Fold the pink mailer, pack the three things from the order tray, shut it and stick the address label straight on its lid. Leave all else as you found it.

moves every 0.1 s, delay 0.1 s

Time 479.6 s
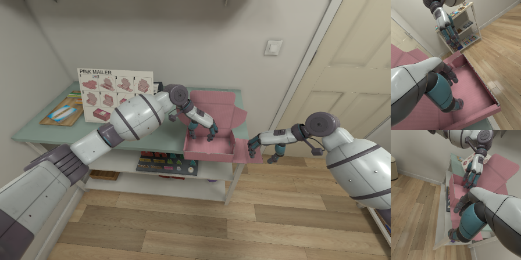C547 R569651347493600495408495538052t521522653i530594655m506594654e638618242 L505655378498600500400498507051t521478653i530406654m506406654e398610310 E506547

R508516490519472496500 L500525500
R508516490519472496500 L500521500
R508518490521474496500 L500515500
R508520490522477497500 L500510500
R509527492524484499500 L500507500
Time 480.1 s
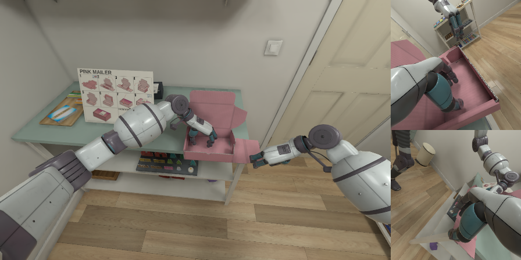C547 R573660344494595529401497488052t521522653i530594655m506594654e642617233 L505666378498600500400499507051t521478653i530406654m506406654e399614307 E506547

R509534495527492503500 L500506499
R510541497529498506500 L500507499
R511542498531500507500 L500507500e498500500
R511540504529501506500 L500507500
R510530523521502503500 L499509500
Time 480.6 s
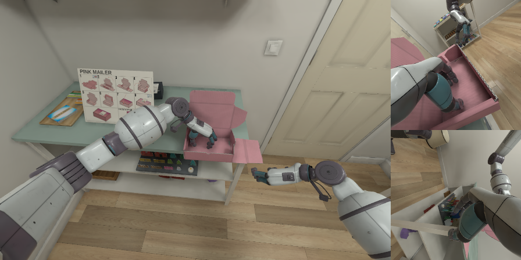C547 R577676344482569570403499476052t521522653i530594655m506594654e638624210 L505668378499600500400499507051t521478653i530407654m506406654e399615307 E506547

R507516540512502502500 L499511501
R504506533 Li500498501
hold
R500501501
Lt499500501i499497501
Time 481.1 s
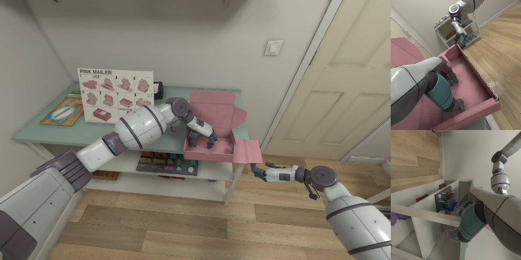C547 R580682355481557580403499477052t521522653i530594655m506594654e628634212 L506668378500600500400500507051t522478653i530408654m506406654e400615307 E506547

hold
Li499496501
R500501503
R501501504 Lt499501500
Li499496501
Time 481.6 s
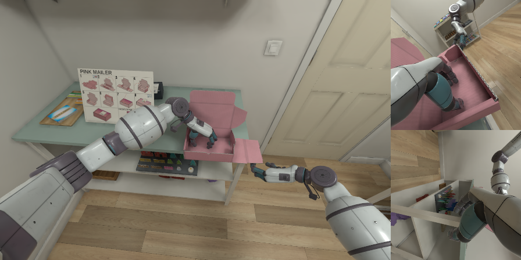C547 R580682356481557580403500478052t521522653i530594655m506594654e628634212 L506668378499600500400499508050t522477653i530407654m506406654e400615308 E506547

Li500495501
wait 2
Ri500499500 L499514500t499502500
R500497502t500504500i500497500m500499500 L499516500i499494501
R501479502496500504500t500501500i500498500
R502461503493500509500t500502500i500498500
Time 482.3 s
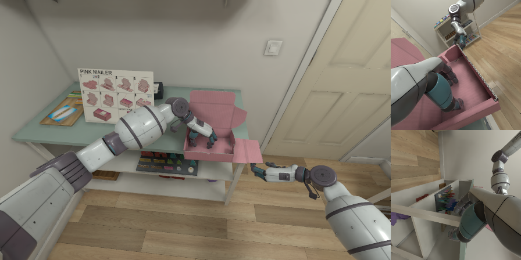C547 R580681356481557580403500478050t521522653i530593655m506594654e628634212 L506668378500600500400500507050t522478653i530408654m506406654e400615308 E506547

R498461505491501515500i501500500m500499500 Li500493501
R492473505491502521500
R487481505491502524500 Li500492501
R485482506491502524500
R482482507489501524500i499500500 Li500491501
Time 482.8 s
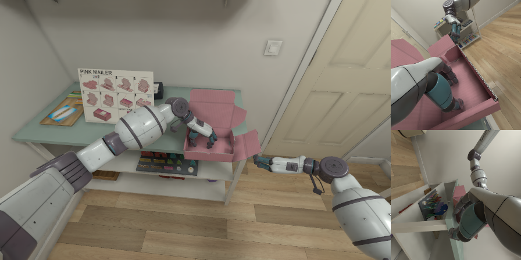C547 R577666356466561572406470482047t521524653i530592655m506592654e628634216 L506668378500600500400500507050t521478653i530408654m506406654e400615308 E506547

R479483507487499523500
R477484508485496520500e493504522 Li500491501
R474484509483493516500 Li500491501
R473484510481490512500 Li500490501
R470482510481488509500 Lt499503501
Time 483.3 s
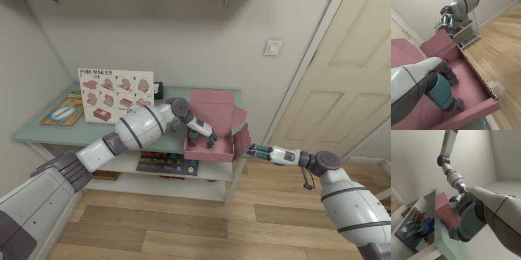C547 R564657358442560554424435491047t521524653i529592655m506591654e623637225 L506668378500600500400500507050t521477653i530407654m506406654e400615308 E506547

R466480511483486506500
R467483510486488503500 Li500490501
R494498504497498500500e501496508
R526516496509509499500e505503472 Li500489501
R545525491515513497500i501502500 L499516500t498504500
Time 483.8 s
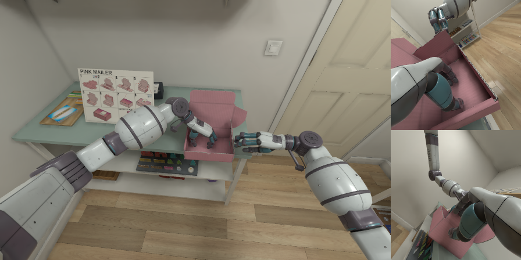C547 R551649360429565528431427495047t521524653i529591655m506592654e622634241 L506668378499600499400499507050t522477654i530407654m506406654e400615308 E506547

R549526491515512496500
R549524498505505501500 Lt498505500
R546525504492496508500i500499500
R534515518484490512500
R518506529481486513500
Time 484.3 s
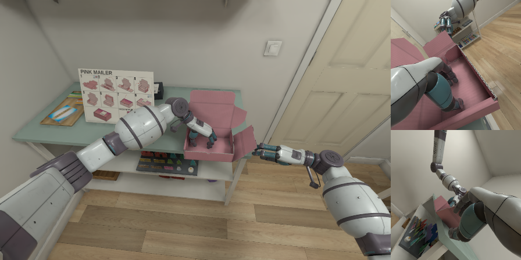C547 R575660358432559544432426494048t521524653i530593655m506592654e623636232 L506668379500600500400500507050t521477653i530406654m506406654e400615308 E506547

R506499535481485511500 Lt498506500
R501498536482484508500
R500498528487487505500 Li499489501
hold
R500501505497498499500 Li499489501
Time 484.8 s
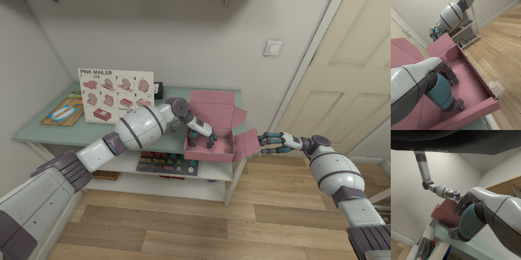C547 R579660370415552508448415503047t521524653i530592655m506592654e615628267 L506668378500600499400500508051t522478653i530407654m506406654e400615308 E506547

Lt498505501
Li499488501
hold
R491499502500500499500
R476493502500501497500
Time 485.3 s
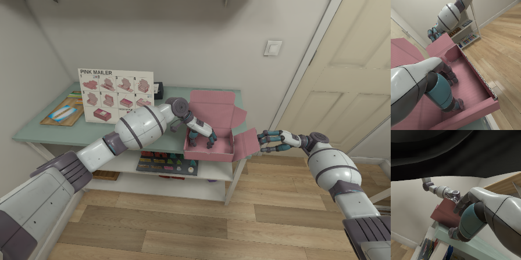C547 R578660371415553506447415504047t521524653i530592655m506592654e615627269 L506668378500600500400500508051t521478653i530407654m506406654e400615308 E506547

R465486503499501494500 Lt498506501i500488502
R462481504499501492500
R463478505500500492500
R463479505499500492500e506499495 Li500487501
R465482505499500493500e504498499
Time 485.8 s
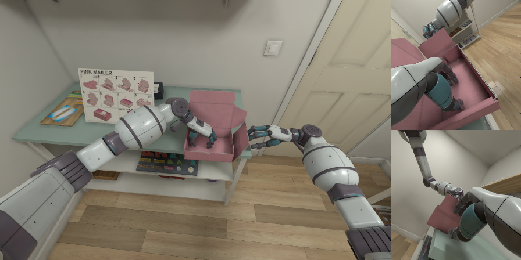C547 R563653372422562506438422504047t521524653i530592655m506592654e616630264 L506668379500600500400500508052t521479654i530407655m506406654e400615308 E506547

R468488505500500495500m500501500e499500501 Lt499504500
R471496505e493504502 Li500487500
R472503505e491506502
R478506504i500503500e491506501
Lt499504500
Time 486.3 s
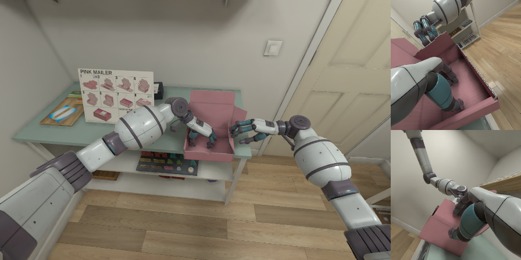C547 R546647373427568505432427504046t521524653i530589654m506592654e615630264 L505668378500600500400500508052t521479654i530406655m506406654e400615308 E506547

R497503502i499504500 Li499487501
Ri499504500 Lt499503500
Ri500503501
Lt500503500
R498503503499500495500
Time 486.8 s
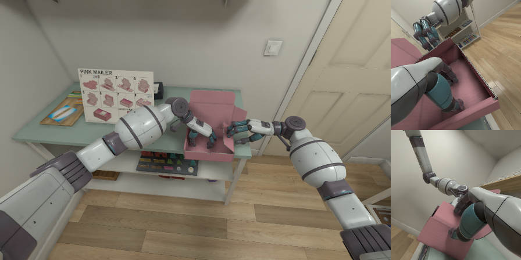C547 R543648373427568506432426504048t521524653i529593654m506592654e613631264 L505668378500600500400500508052t521479653i530406654m506406654e400615308 E506547

R494503503498501488500
R493502503498501482500
R495503503498500480500 Lt500502500
R498502505499500480500 L500516500
R500503505498500480500i500499499
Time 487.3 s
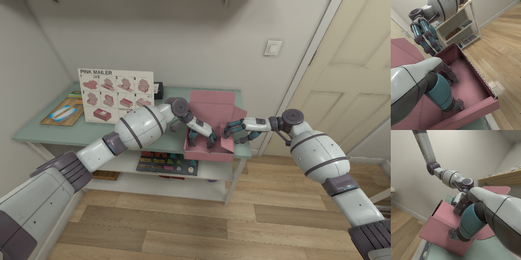C547 R542649373443582504418443506048t521524653i530594655m506593654e618626267 L505668379500600500400500508052t521479653i530406654m506406654e400615308 E506547

R501503505498500481500
R501503505498500481500i500497499
R499509507499500483500m500499500
R498519509499500488500 Lt501501501
R498527508499500491500
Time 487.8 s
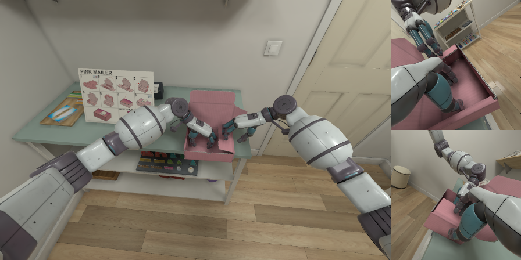C547 R543651375473596502404473507048t521524653i530593654m506593654e622617274 L506668379500600500400500508052t521479653i530406654m506406654e400615308 E506547

R502528507499500492500
R504527505499500489500e499495507
R504526503499501484500m500498500
R503519503499501485500i500499500
R502509503499500492500i500499501
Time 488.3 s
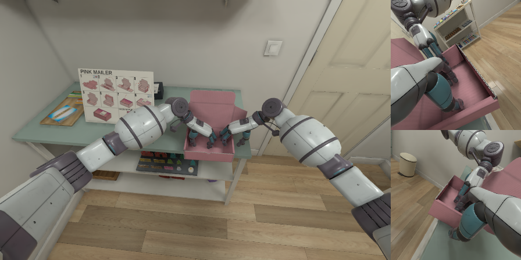C547 R544663377492600501401492507048t521524653i530593654m506593654e620615278 L505668378500600500400500508052t521478653i530406655m506406654e400615308 E506547

R502504502
hold
Ri500498500 Li500489501
R501503502t500503500m500499500
R498503502t500504500i500499499m500500501
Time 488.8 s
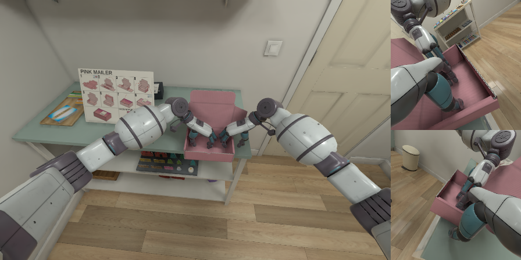C547 R544665377499600500400499507049t521524653i530594655m506593654e620614280 L506668379500600500400500508052t521478653i530405655m506406654e400615308 E506547

R497503502t500504500m500500501
Rt500503500m500500499
R500502502t500503500i500501500m500500499
Rt500503500
Rt500503500
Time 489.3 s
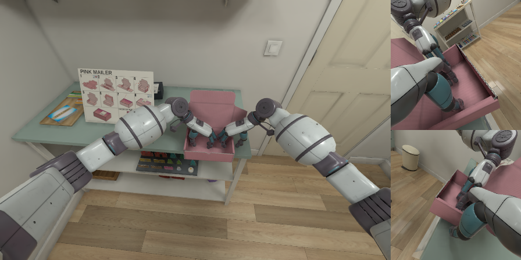C547 R543665377500600500400500507044t522529653i530594654m506594654e619615280 L505668378500600500400500508052t521478653i530406655m506406654e400615308 E506547

Rt500503500
Lt501501500
Rt500502500 Li499489500
Rt499502500
Rt499502500 Li499490501
Rt500502500
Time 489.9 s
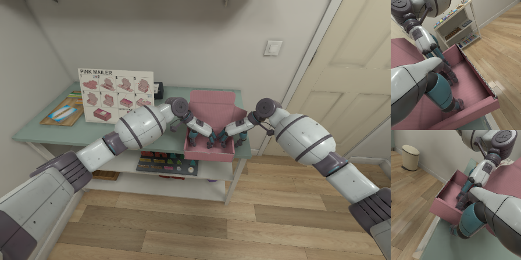C547 R543665377499600500400499507040t522534653i530594654m506595654e619615280 L505668378500600500400500508052t521478653i530405654m506406654e400615308 E506547

Rt500502500m500500501
Ri500501500m500500501
Rt500502500m500499500
Rm500499499
hold
Rt500502500
Rm500499500
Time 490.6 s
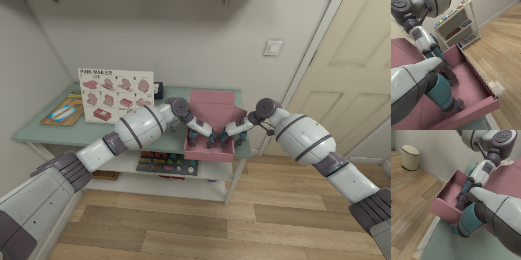C547 R543665377499600500400499507036t522538653i530595654m506595654e619615280 L506668378500600500400500508052t521478653i530406655m506406654e400615308 E506547

Rm500499500
Rt500501500m500499500 Lt501500501
Rt500501500m500499500 Li499491501
Rt500501500m500499500
Rt500501500
Rt499501500
Rt499501500 Li498491501
Rt500501500
Rt500501500
Rt500501500 Lt502500500i499491501
Rt500501500
Rt500501500
Rt500501500
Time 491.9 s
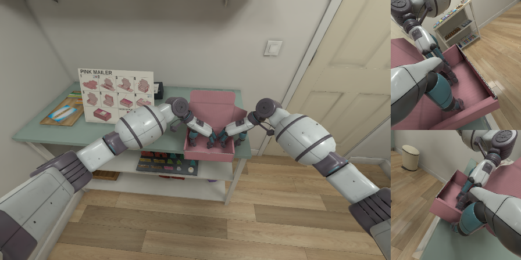C547 R543665377499600500400499507033t521542653i530596654m506595655e619615280 L506668378500600500400500508052t521478654i530406655m506406654e400615308 E506547

Rt500501500
Rt500501500
hold
Rt500501500
Rt500502499i500497500m500498500 Lt502500499
Rt501510496i500491499m500495499
Rt502519493i499485498m500492498 Li500491501
Rt502519493i499485498m500492498 Lt502499500
Rt502518493m500494498
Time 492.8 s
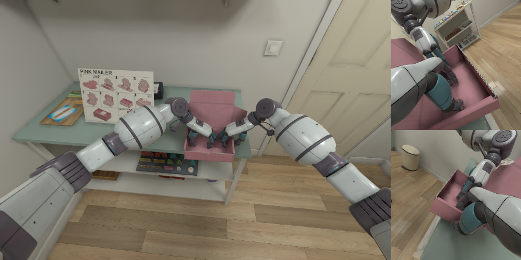C547 R543665377500600500400500507022t522548651i530590654m506591654e619615280 L506668378501600499400501508052t521479652i530406655m506406654e400615308 E506547

Rt502518493i500488498m500494499
Rt502519493i500488497 Lt502498501
hold
Rt502520493
Rm500495499
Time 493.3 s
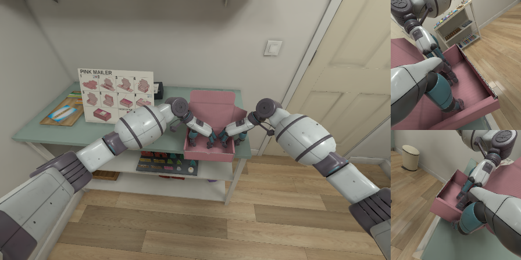C547 R543665377499600500400499507020t522549651i530588654m506589654e619615280 L505668378500600500400500508052t522479653i530406655m506406654e400615308 E506547

Li499491501
hold
hold
hold
Lt501498500
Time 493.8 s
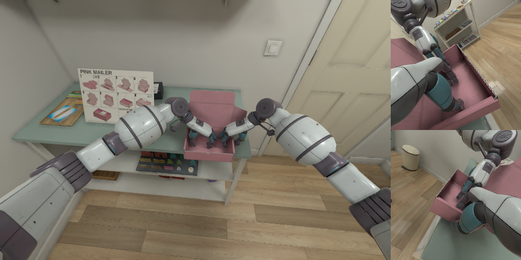C547 R544665377500600500400500507018t522549651i530588654m506589654e619615280 L505668378500600500400500508052t522479653i530406655m506406654e400615308 E506547

hold
hold
hold
hold
Lt501497500
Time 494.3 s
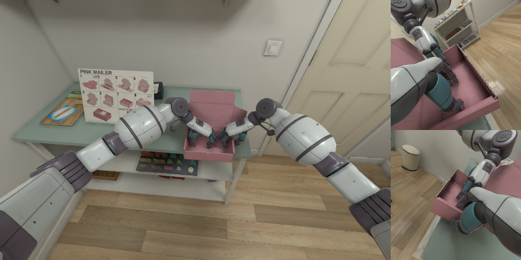C547 R544665377500600500400500507018t522549651i530588654m506588654e619615280 L505668378500600500400500508052t522479653i530406655m506406654e400615308 E506547

Ri500489498
hold
Li498492501
hold
hold
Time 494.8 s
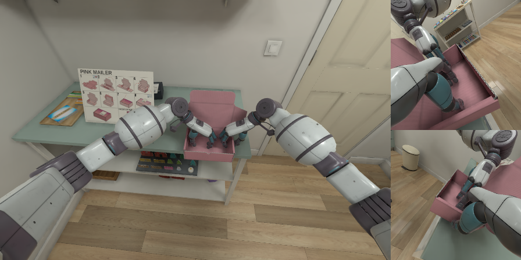C547 R544665377500600500400500507018t522549652i530587654m506588654e619615280 L505668378500600500400500508052t521478653i530406655m506406654e400615308 E506547

hold
hold
R501502502 Li499491501
R504502502
R506502501t501519492i500488497m501494498
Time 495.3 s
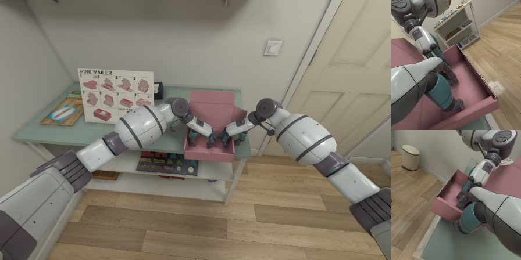C547 R544665377499600500400499507017t522550651i530587654m506588654e619615280 L505668378500600500400500508052t521478653i529406655m506406654e400615308 E506547

R507502501i500487497 Lt502497500
R506504502t501517493m500493498 Li500492501
R505505502
R504507501t501515494i499486497 Li500493501
R504509501
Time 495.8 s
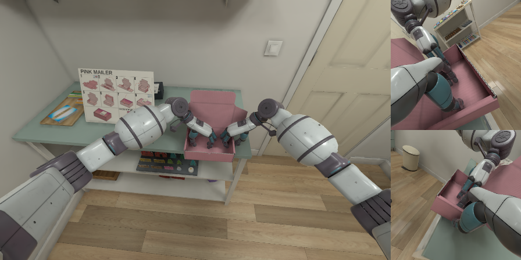C547 R545666377499600500400499507013t522554650i530587654m506588653e620615279 L506668379500600500400500508051t521477653i530405655m506406654e400615308 E506547

R504510502t501514494
R504512502 Li499494501
hold
Rt502516494i500487497 Lt502498501
hold
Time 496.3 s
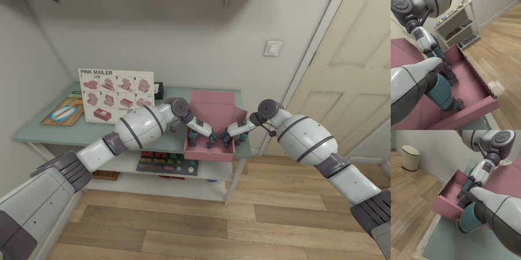C547 R545666377498600501400498507013t522554650i529587654m505588653e620615280 L506668379500600500400500508051t521478653i530405655m506406654e400615308 E506547

Lt502499500
Lt502499500i500494501
R505508502 L500517500500499501500
R505505502
R505502502 Li500494500
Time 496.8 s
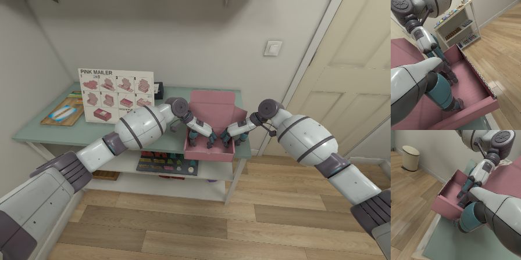C547 R545666377498600501400498507012t522555650i530587654m505588653e620615279 L506668379500600500400500507051t521478654i530406655m506406654e400615308 E506547

R505499502
R506499502 Li500495500
R507499501i500486497m501493499 L500516500t502499500
R507499501i500486497m501493498
R506499502m500493498
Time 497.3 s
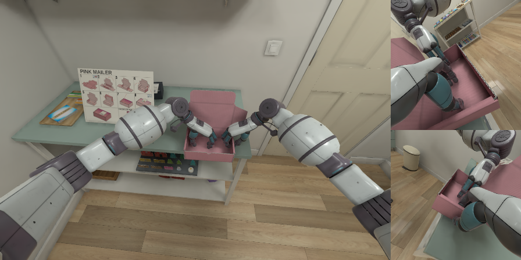C547 R547665376499600500400499507005t522560649i530584654m506585653e621614279 L506668378499600500400499507051t522477653i530405654m506406654e400615308 E506547

Rm500493498 Lt502500500i499497501
Rt502511495i500487496 Lt502501500
Lt502502500i499499501
Li498499501
R503500501i499487497 Li498500501
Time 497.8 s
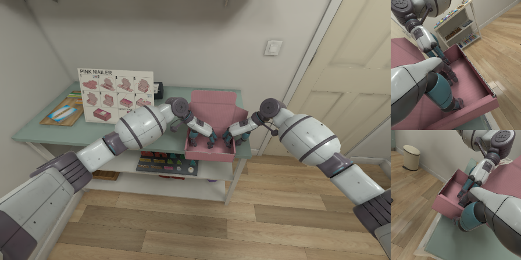C547 R547665376499600500400500507004t522559649i530584654m506585653e621614278 L506668378500600500400500508051t522476653i530404655m506406654e400615308 E506547

R503502501t501511495 Lt501503501
R502505501 Li499500501
R502508502m500493498
R502510502 Li499500500
R502513502 Lt502503500i499500500
R502515502
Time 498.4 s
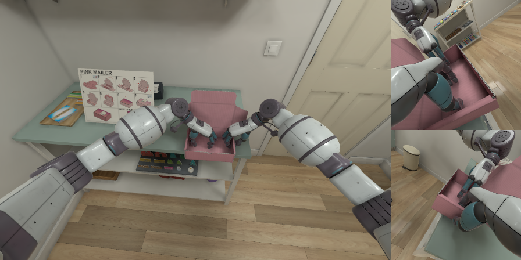C547 R547666377499600501400499507004t522559649i529583654m506584653e621615279 L506668379501600500400501508051t521477653i529405655m506406654e400615308 E506547

Lt503504500i500501500
Rt502513494m500495499 Lt503503501
hold
Lt503503501i500501500
R502511501 L498515501
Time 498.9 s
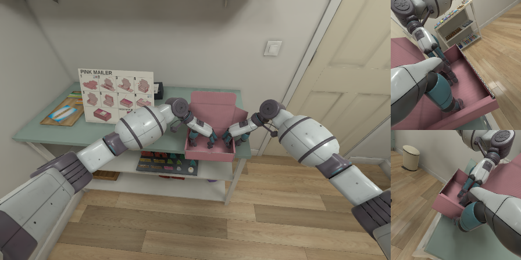C547 R547667377498600501400498507004t522559649i529583653m506584653e620615279 L506668379500600500400500507051t521477653i529405655m506406654e400615308 E506547

R501507502 L498507501i500502500
R502502504500500500500 L499499502501500501500t504504501
R508502512 L506496508508500500500
R515502520 L514495515515500498500t499500500
R519502524 L520496518519500496500t498498500
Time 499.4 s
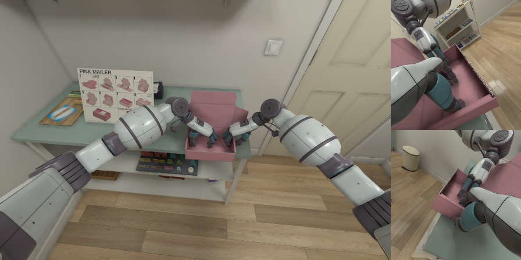C547 R548666377497600501400497507004t522559649i529583654m506584653e620614278 L506667379500600504400500507054t524481654i529406655m506406654e399615307 E506547

R520502525 L520499518519500496500t497497499i501500500
R520503525 L520500518520500496500
R518503523 L519501517519500496500i500499500
R511502514 L513505511512500497500
R504502505 L506510503
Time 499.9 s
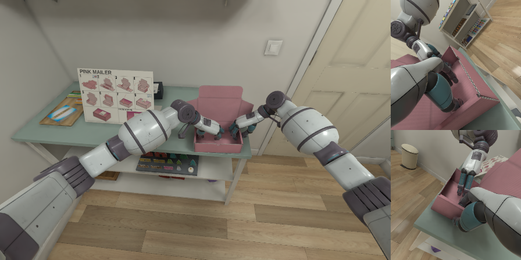C547 R558666390497600501400497507004t522559649i529582654m506584653e616611286 L517665390506593536400503508051t521478653i530407655m506406654e402618305 E506547

L501513500
L500513499501500500500
hold
hold
hold
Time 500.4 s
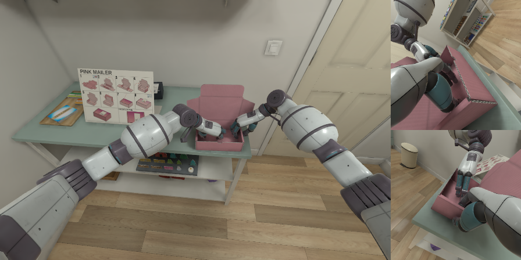C547 R559666392498600501400498507004t522558649i529582654m506584653e615610288 L518668392507591541400505508051t520478653i529407654m506406654e403620304 E506547

Rt502511496i500492498m500495499 L499509501t502500500i501499500
R500501500t501504499i500497500m500498500
Rt500499500i500501500m500501500 Li502499500
R500497500 Lt502500501
R500483498m500501499e508492500
R500466496t500500499i500501500m500501500 Lt502500501
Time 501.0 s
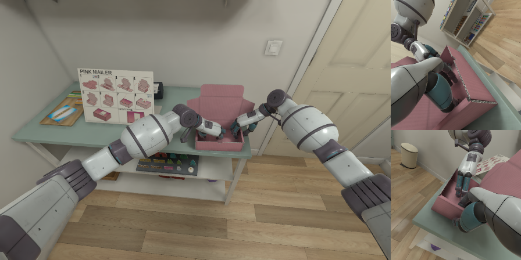C547 R559665392498600501400498507008t521556650i529584654m505585654e615610287 L518668392507591541400505508051t521478653i530406654m506406654e402620304 E506547

R500457495t500498500i500503500m500503500 Li501500501
R501459493498501501500t500487501i500508500m500507500
R507467492493510506500t500476503i500511501m500510501 Lt502500500
R516475490487519511500t500473503i500512501m500512501
R522482487484524514500t500476502i500512500m500512500 Lt503500500
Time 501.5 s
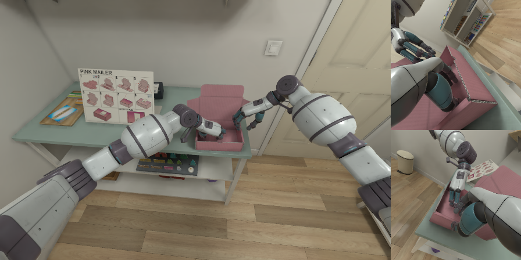C547 R560645388494600496402494516034t521539652i529594655m505595654e622605286 L519668392507591541400505508051t521478653i530406655m506406654e403620304 E506547

R522481487484525515500t500482501i500512500m500511500
R522482487484525515500t500485500i500511500m500511500e523502471
R521482488485524516500t500487500i500511500m501511500
R518484495491520520500t500488500i500511500m501511500 Li501499500
R514487502498515525500t500491500
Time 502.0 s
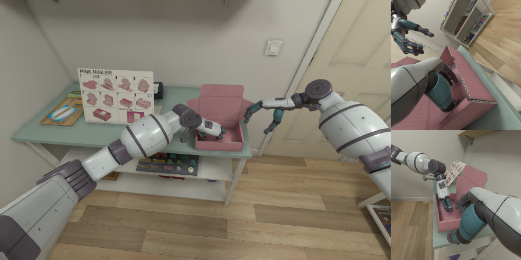C547 R569634380463590479421481559081t521512653i529613655m506613654e633606273 L518668392508591541400505508051t521478653i530407655m506406654e402620304 E506547

R512489508504512529500i500503500m500503500 Li501499500
R510490510507511530500i500499500
R509491511507511531500i500498500m500498500
R509491511507512531500i500498500m500497500
R508492511507512531500i500497500m500497500 Lt504500501
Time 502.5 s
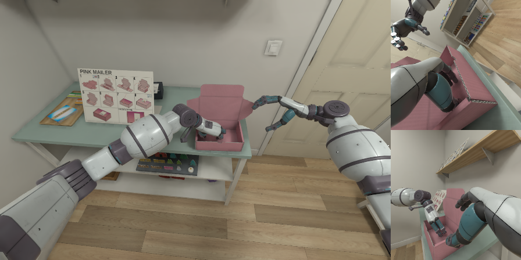C547 R573625384421561498455443569091t521505653i529616655m506617654e629619261 L518668392507591541400505508051t521478653i530406654m506406654e402620304 E506547

R506492513508511529500m500497500e462535494
R496494524511509524500i500497500m500497500e455527512 Li502499501
R484493538514507519500i500497500m500497500e449518532 Lt504501500
R473493549516505514500
R470494550515504510500
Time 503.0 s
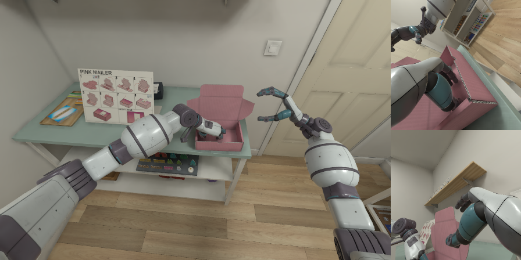C547 R570618397404521519494419559087t521505653i529612655m506612654e608635263 L518668392507591541400504508051t522478654i530407655m506406654e402620304 E506547

R479496534510503506500 Li501498500
R491500514
hold
hold
Lt503501500
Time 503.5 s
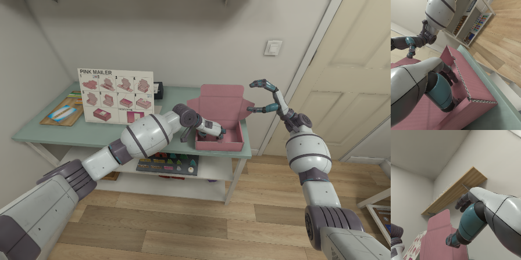C547 R563616408403511524502413549086t521505653i529612655m506612654e594634278 L518668392507591541400504508051t521478653i530406654m506406654e402620304 E506547

Li500498501
R499502502
hold
hold
hold
L499512500
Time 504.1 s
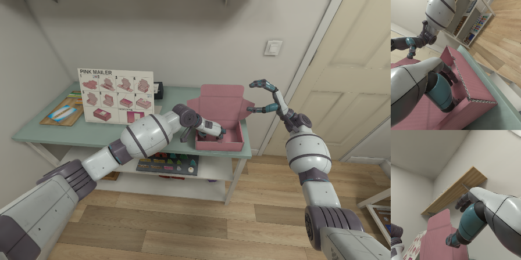C547 R563616408403511524502413549086t521505653i529612655m506612654e594634278 L518668392508591541400505508051t521478653i530407655m506406654e402620304 E506547

R498502502 L499514500
R486503504502498500500 Li501497500
R472505506504497500500 L499514501t504500501
R463506509504497499500 Lt505500501
R466506509504499499500e484500510 Li502497501
R479505506508499498500
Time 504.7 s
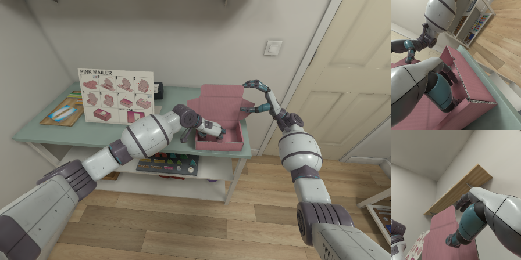C547 R554617410403510521500411545086t521505653i529612655m506612654e588634281 L518668392507591541400505508051t520478653i529406654m506406654e403620304 E506547

R494506502513499497500
R502503499516498495500
R503501497516497493500
R504501495516497492500 Lt505500500
R504501494515497492500i501500500
